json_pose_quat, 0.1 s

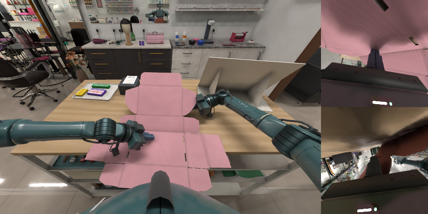R 554 -117 894, -10 95 -31, -99 -10 0, 0. L 410 42 858, 34 -64 -69, 89 45 2, 0. Base. Head 0 41. Camera 113 0 1298, 75 0 -66, 0 -100 0
{"right": {"position": [0.554, -0.117, 0.894], "rotation": [0.394, -0.600, 0.542, 0.437], "gripper": 0.000}, "left": {"position": [0.410, 0.042, 0.858], "rotation": [0.340, 0.486, 0.780, -0.201], "gripper": 0.000}, "base": [0.000, 0.000, 0.000], "head": [-0.001, 0.719]}

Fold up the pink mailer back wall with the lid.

{"right": {"position": [0.555, -0.116, 0.894], "rotation": [0.393, -0.601, 0.543, 0.436]}, "left": {"position": [0.412, 0.042, 0.852], "rotation": [0.334, 0.480, 0.788, -0.193], "gripper": 0.015}, "head": [-0.003, 0.719]}
